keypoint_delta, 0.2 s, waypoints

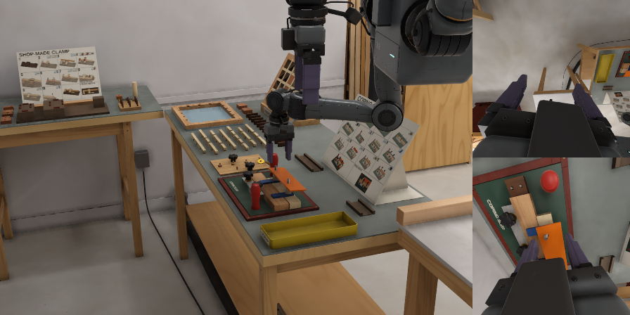R 132 759 1932, 0 100 0, 96 0 28, 56. L 124 290 1079, 0 100 0, -4 0 100, 94. Base. Camera 883, -1 36 93, 100 2 0

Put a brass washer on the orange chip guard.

R487500547506500508494500502 L500500500 B500500500
